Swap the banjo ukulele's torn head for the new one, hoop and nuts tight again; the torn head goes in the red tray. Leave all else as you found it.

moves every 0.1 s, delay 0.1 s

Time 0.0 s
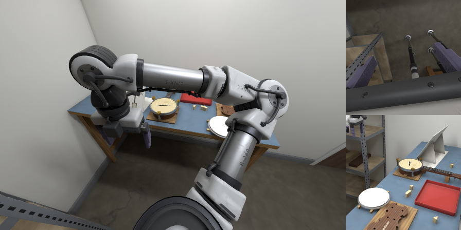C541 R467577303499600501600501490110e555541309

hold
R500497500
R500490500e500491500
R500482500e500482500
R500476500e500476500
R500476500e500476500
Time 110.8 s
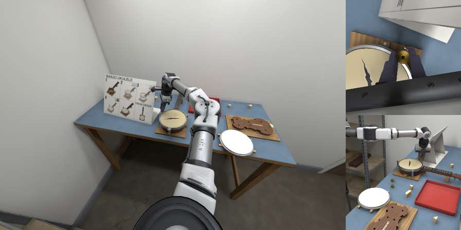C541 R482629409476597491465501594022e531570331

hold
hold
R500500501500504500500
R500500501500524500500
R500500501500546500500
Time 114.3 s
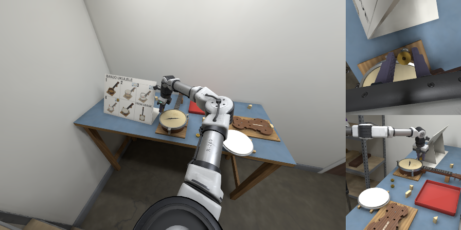C541 R482629410477597512546500589032e541563326

hold
hold
hold
R499499499500496500500
R499499499500476500500
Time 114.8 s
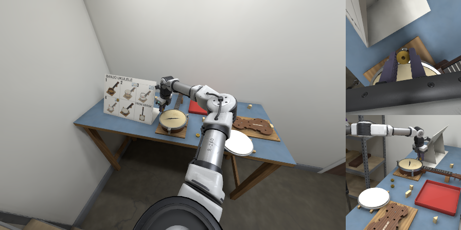C541 R482629410479597516558499582023e542561325

R498499499500453500500
R498499499500441500500
R499499499500439500500
R499498499500438500500
R499498500500442500500
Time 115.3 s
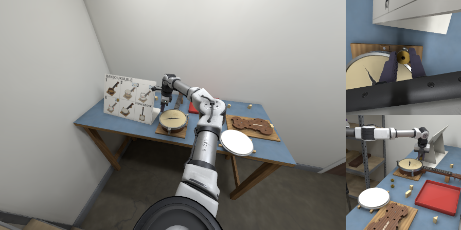C541 R482629410475597497486500599023e535569329

R499498500500463501500
R499498501501485501500
hold
hold
R499498501501500500510
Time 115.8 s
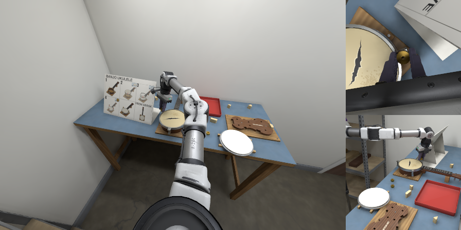C541 R482629409480597483437500577023e523572333

hold
hold
hold
R500501501500504500500
R500501501500524500500
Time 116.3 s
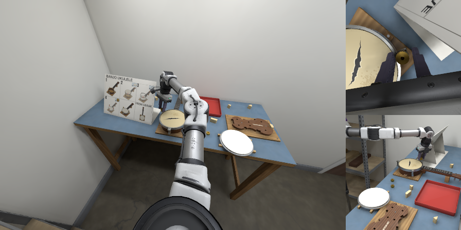C541 R482628409480597484437500577033e524572333

R500501500500546500500
R501499500500558501500
R500499500500561501500
R499500501499561501500
R500501500499557501467
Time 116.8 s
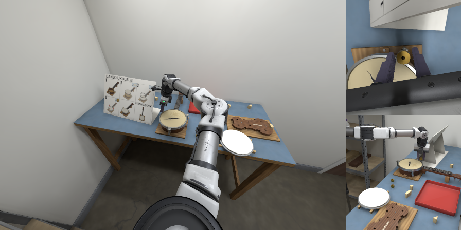C541 R482628410475597505517499598033e538567328

R501500500500537501500
R501500500500515500500
hold
hold
hold
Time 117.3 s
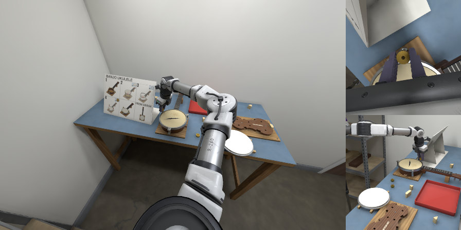C541 R482629410479597515557499582023e542561325

R499500499500496500500
R498499499500476500500
R498499499500454500500
R498499499500441500500
R499499499500438500500
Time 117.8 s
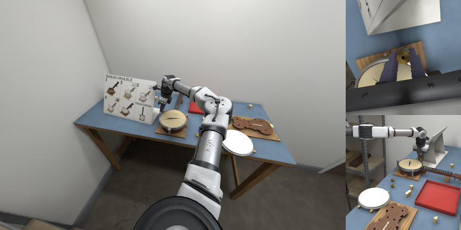C541 R482629410475597505519500598022e540565326

R499499500500438500500
R499499500501443500510
R499499500501463501500
hold
R499499501500497500500
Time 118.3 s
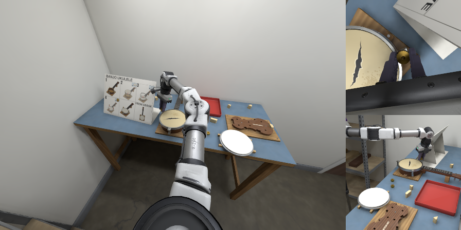C541 R482629409480597484437500578026e524572333

R500499501500499500500
hold
R500500500500504500500
R500501500500524500500
R500501501500546500500
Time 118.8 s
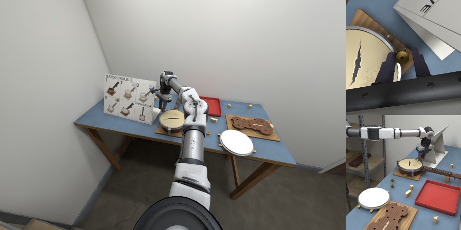C541 R482629409480597484440500580032e523572333

R501500501500559500500
R500499500500561501500
R499500500500561501500
R500500500500557501468
R501500500500537500500
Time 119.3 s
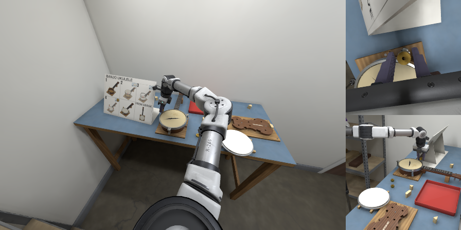C541 R482629410476597510537499593032e540565327

R501500500499515500500
hold
hold
R499500499500500500500
R499500499500496500500
R498500499500476500500
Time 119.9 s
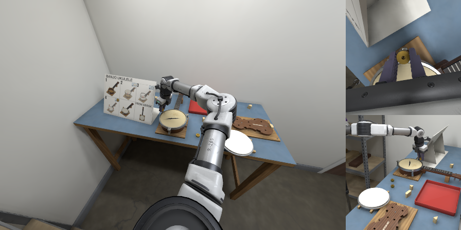C541 R482629410479597515558499582023e542561325

R498499499500453500500
R498499499500441500500
R498499499500438500500
R499499499501438500500
R499499500501442501510
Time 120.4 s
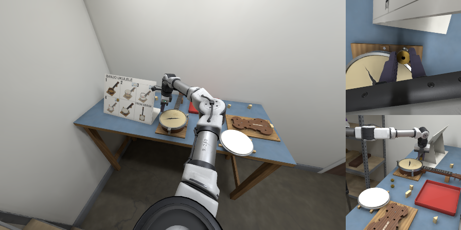C541 R482629410475597496486500599023e535569329

R499499500500463501500
R498499501500485500500
R499499501501497500500
R500500501501503500500
R500500500500524500500
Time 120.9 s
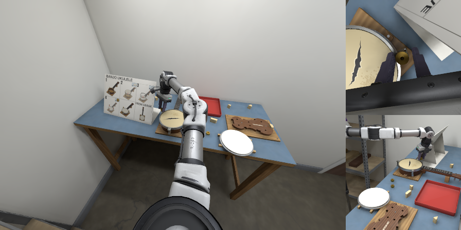C541 R482629409480597484437500577033e523572333

R500500500500546500500
R501500500500558501500
R500500501500561501500
R500500501500561501500
R500500500500557501467
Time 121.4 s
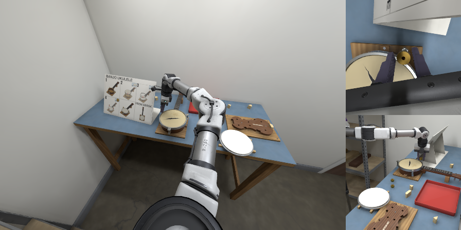C541 R482629410475597502506499600033e538567328

R501500500499537501500
R500500500499515501500
R499501499499503500500
R499501499500496500500
R498500499500475500500
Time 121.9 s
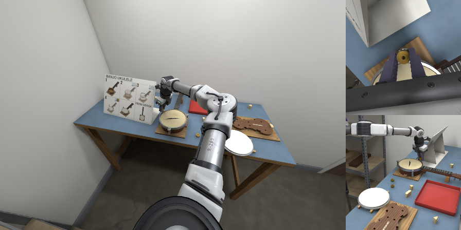C541 R482628410479596516558499582022e542561325

R498500499500453500500
R498500499500441500500
R499500499500438500500
R499500499500438500500
R499500500501442500510
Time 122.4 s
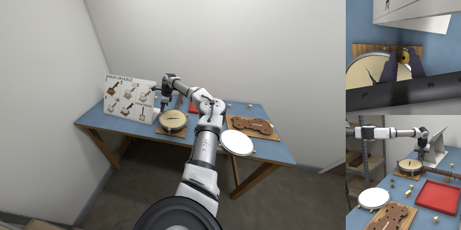C541 R482628410475597496486500599022e535569329

R499500500501462500500
hold
hold
R500500501500503500500
R500500501500524500500
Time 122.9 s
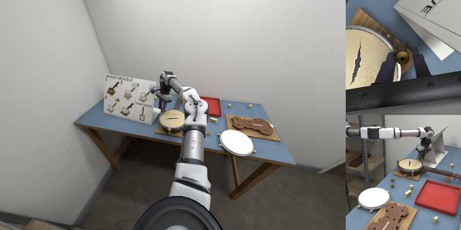C541 R482629409480597484437500577032e524571333

R500500501500546500500
R501500500500558501500
R500499500500561501500
R500500500499561501500
R500500500499557501468
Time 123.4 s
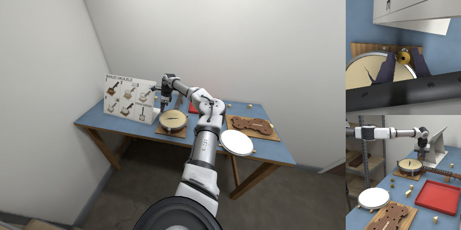C541 R482628410475597502506499600032e538567328

R501501500500537501500
R500500500500515500500
R500500501500503500500
hold
hold
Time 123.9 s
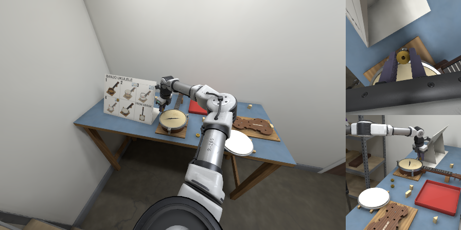C541 R482629410479597515558499582023e542561325

R499500499499496500500
R498499499500476500500
R498498499500454500500
R498498499500441500500
R498497499500437500500
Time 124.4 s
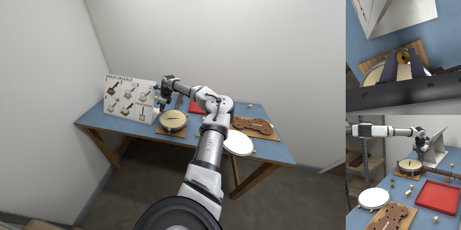C541 R482629410476597508530500595022e540564326

R498497499501436501500
R498497500501439501500
R498495500501459501500
R499495500501482501500
R501495500
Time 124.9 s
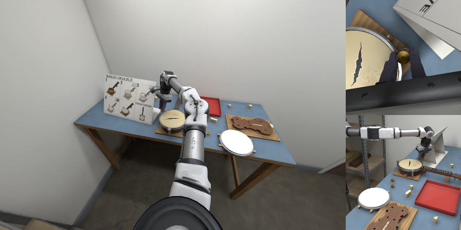C541 R482628409480597484436500577022e523571333

R501495500
R500496500
hold
hold
hold
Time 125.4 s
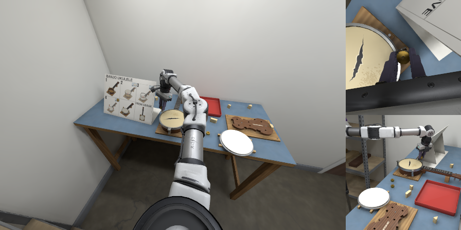C541 R482626409480597483433499575022e523570333

R503488498499496499500
R510478496499491499500
R526479489500487500500
R544489482500485500500
R557496477500483500500
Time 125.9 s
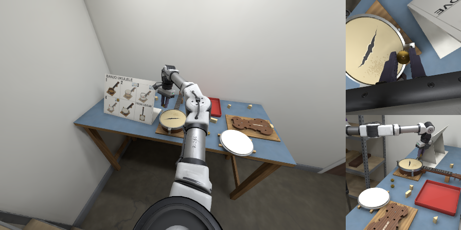C541 R489619406484597481424500565022e525567333

R560499476499481500500
R562500475499480500500
R562500474499480500500
R562500474499480500500
R561502475499480500500
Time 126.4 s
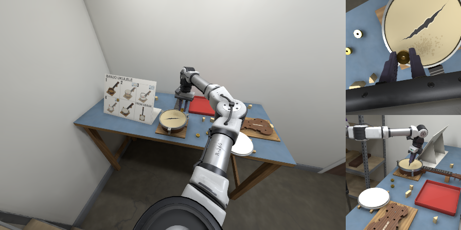C541 R520619393491597476407500535022e549564322

R558512476500480500500
R553525479500480500500
R538541485500481500500
R521550492500482500500
R508550496500484500500
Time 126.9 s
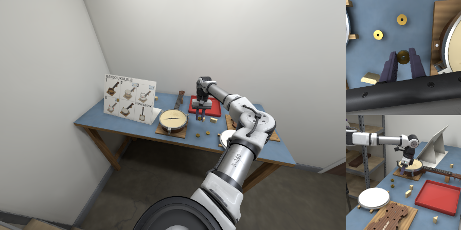C541 R545631383500597474400500501022e564567311

R503541499500487500500
R501529500500491500500
R500520500500495500512
R500510500500497500500
hold
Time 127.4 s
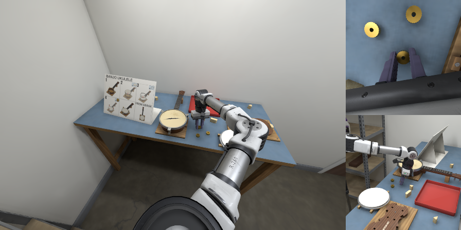C541 R547648383504596474401500483022e565576311

hold
hold
hold
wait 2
R500488500503488501500
R500475500506474502500
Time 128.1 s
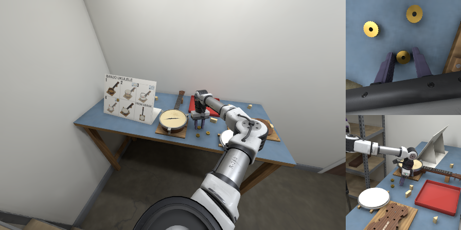C541 R547648383504596474402500483034e565577311

R500461500507461503500
R497455500506452504490
R489453498505446505500
R479456494504444506500
R466467489503444507500
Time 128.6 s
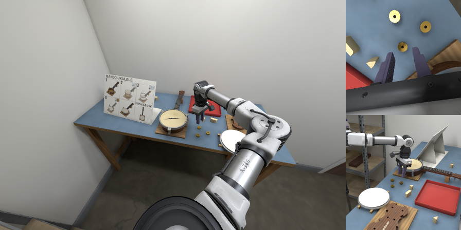C541 R545629383511599491436500423029e571565304

R455480485502443508500
R449493483500443508500
R448499482498443507500
R447501482498443504500
R448501482499444502500
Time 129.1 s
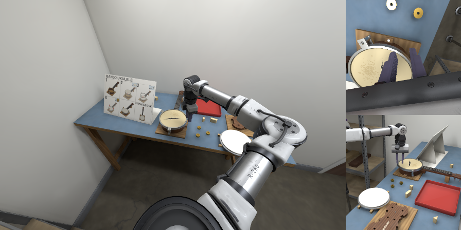C541 R523620376502600501532500405024e573564300

R452501483499447501500
R457502485499453500500
R465501488499462500500
R474500491500472501500
R486500495500484501500
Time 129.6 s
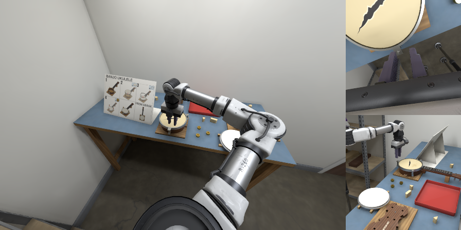C541 R500620368501600500593499464024e567566308

hold
hold
hold
R501510500
R501521501
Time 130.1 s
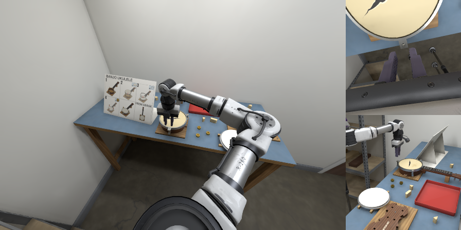C541 R496620366500600500598500478024e566567309

R500528501
R500527502
R501520503
R501512504500500500476e499510502
R501505503
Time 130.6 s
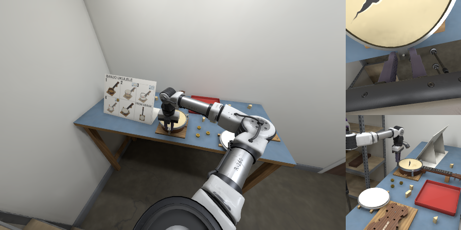C541 R496632367500600500597500478024e566573310

hold
hold
hold
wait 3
R500497501
R500493501
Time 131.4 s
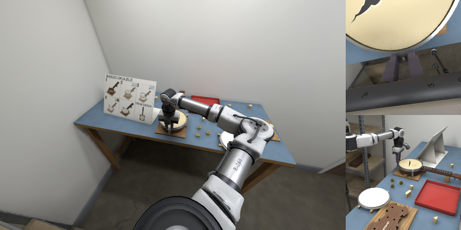C541 R496633368500600500597500478017e566574310

R500485501
R500480501
R500478501
R500480501
R500487500
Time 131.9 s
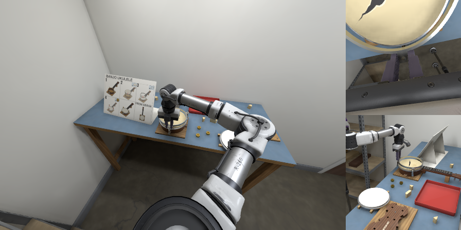C541 R496626368500600499597500478017e566571310

R500494500
hold
hold
R513499495502501500500
R526498490502502500500
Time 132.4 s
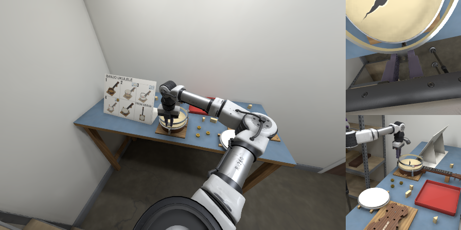C541 R496623368500600499597500478017e565569310

R540497485501504500500
R548497481501506499500
R555498478501507499500
R559499477501507500500
R559505477500506500500
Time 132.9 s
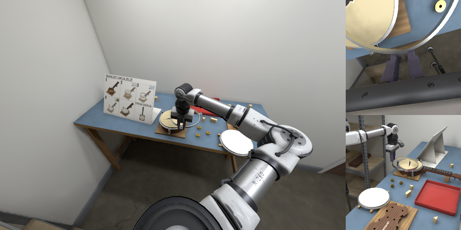C541 R517622360500600501595500470017e579569293

R554515479500506500500
R537533485500504499500
R520547492
R507549497501501499500
R502541499501501500500
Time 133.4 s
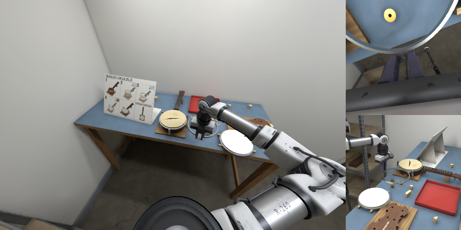C541 R539635351500600500593500462017e588576275

R500529500e500520499
R499519501500500500511e500514500
R500510500
hold
R500501500
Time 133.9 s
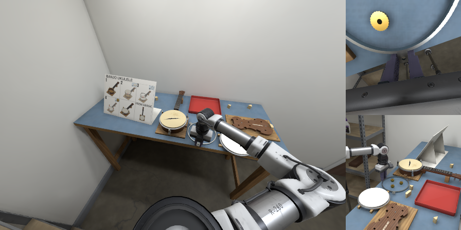C541 R540649351500600500592500461020e588584274

R500501500500500500500
hold
hold
R500489500
R500476499
R500462499
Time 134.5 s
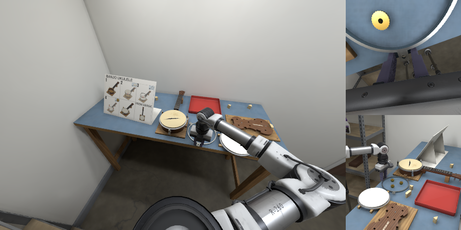C541 R540646351500600500592500462028e588583274

R500455499500500500486
R500450500
R500450500
R500456501
R500466501
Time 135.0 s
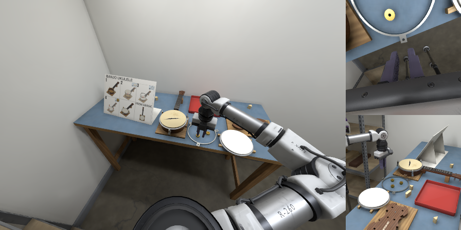C541 R540623350500600501592500462014e588571273

R500481501
hold
hold
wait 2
B499500500
B496506500
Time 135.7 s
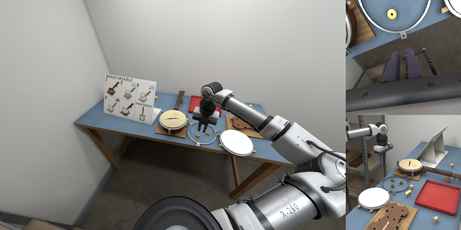C541 R540616350500600500592500462014e588567274

B491515500
B485523500
B483526500
B486522500
B492512500
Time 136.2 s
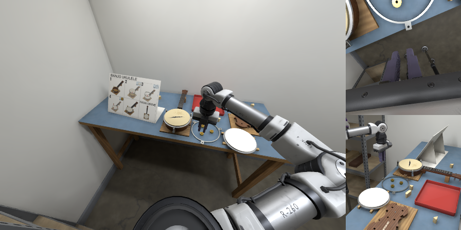C541 R540616350500600500592500462014e588567274

hold
hold
hold
hold
hold
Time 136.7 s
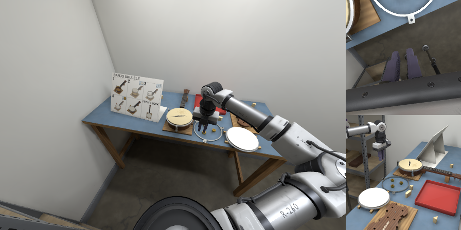C541 R540616350500600500592500462014e587567274

hold
hold
R499500500
R495501500500501502500
R488502500501503505500e500501500
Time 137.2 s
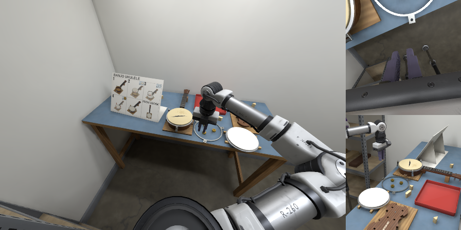C541 R540616350500600500592500461014e588567274

R481503500501505509500e501499497
R474503500501507512500e500497498
R466503500501510515500e500500499
R459501500500512518500e501501498
R453498499499515522500e501501497
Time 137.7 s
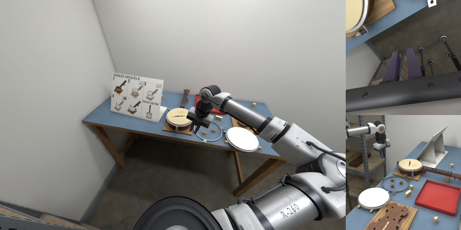C541 R527617351481598503585518451014e588567273

R449494499497518525500e501499496
R446490499494521528500e501500496
R445484500491524530500e501500496
R446478502488526532500e502501495
R449473505485529534500e503501493
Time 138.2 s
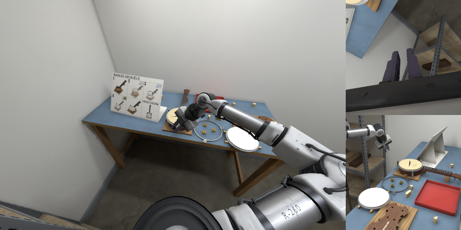C541 R500612351441580509547544423014e588566272

R455469509481531535500e502503495
R463467513478533536500e502502494
R473467518475534537500e503502492
R484469523472535537500e502501493
R495474527469536536500
